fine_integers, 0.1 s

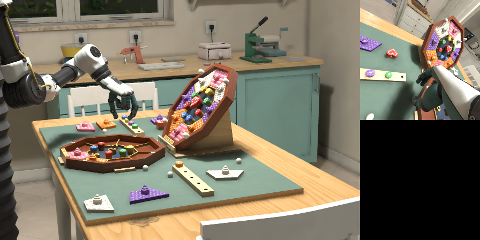R 374 -406 877, -1 0 -100, 18 -98 0, 34, tips 15 22 124, 24 71 126, 6 72 125, -10 41 65, -21 39 59. Base. Camera -1384 -1283 1331, 91 35 -24, 35 -94 -2
37400,-40565,87750,31286,2810,-87,3414,1529,2229,12404,2368,7129,12562,645,7159,12512,-995,4092,6513,-2114,3868,5896,0,0,0

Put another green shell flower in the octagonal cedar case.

42895,-40316,87337,31262,2817,-24,3414,1548,2239,12406,2371,7121,12564,644,7139,12512,-996,3996,6582,-2059,3881,5886,-2,-2,2
